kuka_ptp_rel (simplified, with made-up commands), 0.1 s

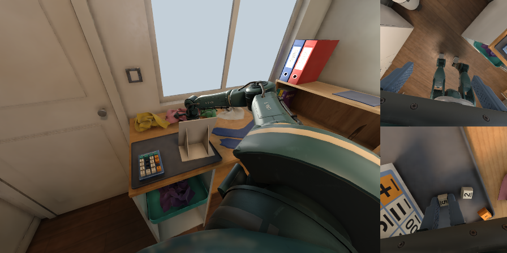R joints 94 69 -116 78 -84 69 -40, 459 -495 23, -1 0 -100, 74 -68 0, 18. L joints 137 42 -109 107 -53 94 -119, 380 170 335, 0 0 -100, 0 -100 0, 110. Torso joints 461. Base. Head -48 36. Camera 88 -65 504, 54 -60 -59, -74 -67 0

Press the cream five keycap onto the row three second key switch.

R: GRIP(14.7)
